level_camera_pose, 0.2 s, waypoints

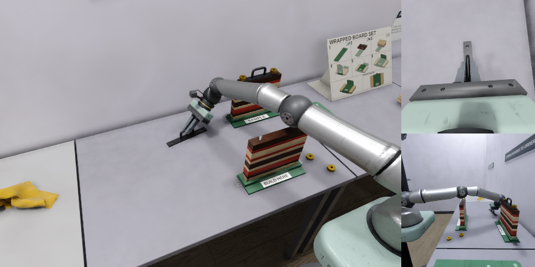R -63 736 823, -59 71 -38, -54 0 84, 9. Camera 777, 0 68 74, 100 1 0
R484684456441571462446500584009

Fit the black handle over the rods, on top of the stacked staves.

R484684456441571462446500584000
